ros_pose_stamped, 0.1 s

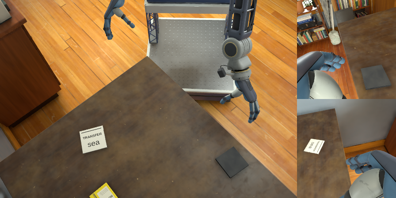R 564 -273 1045, 61 44 -66, 19 -89 -42, 81, tips 13 -10 103, 18 89 104, 3 90 105, -11 90 102. L 817 144 951, 44 -35 -83, -55 -83 5, 81, tips 13 14 100, 18 -94 101, 3 -95 101, -11 -98 98. Camera 1294 -37 1911, -46 -11 -88, -9 99 -8
right_pose: {position: {x: 0.5636, y: -0.2725, z: 1.0454}, orientation: {x: -0.910, y: -0.018, z: -0.340, w: 0.236}}
right_gripper: {position: 0.0806}
right_thumb: {thumb_x: 0.0125, thumb_y: -0.0103, thumb_z: 0.1033}
right_index: {index_x: 0.0178, index_y: 0.0890, index_z: 0.1043}
right_middle: {middle_x: 0.0033, middle_y: 0.0896, middle_z: 0.1053}
right_ring: {ring_x: -0.0106, ring_y: 0.0899, ring_z: 0.1022}
left_pose: {position: {x: 0.8175, y: 0.1439, z: 0.9514}, orientation: {x: 0.917, y: -0.269, z: 0.273, w: 0.109}}
left_gripper: {position: 0.0806}
left_thumb: {thumb_x: 0.0127, thumb_y: 0.0142, thumb_z: 0.1004}
left_index: {index_x: 0.0176, index_y: -0.0941, index_z: 0.1010}
left_middle: {middle_x: 0.0033, middle_y: -0.0952, middle_z: 0.1015}
left_ring: {ring_x: -0.0106, ring_y: -0.0976, ring_z: 0.0977}

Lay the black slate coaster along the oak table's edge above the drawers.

right_pose: {position: {x: 0.5637, y: -0.2725, z: 1.0453}, orientation: {x: -0.910, y: -0.018, z: -0.340, w: 0.236}}
left_pose: {position: {x: 0.8624, y: 0.1450, z: 0.9250}, orientation: {x: 0.905, y: -0.319, z: 0.263, w: 0.100}}
left_thumb: {thumb_x: 0.0126, thumb_y: 0.0179, thumb_z: 0.0988}
left_index: {index_x: 0.0176, index_y: -0.0968, index_z: 0.1006}
left_middle: {middle_x: 0.0033, middle_y: -0.0975, middle_z: 0.1012}
left_ring: {ring_x: -0.0107, ring_y: -0.0975, ring_z: 0.0983}
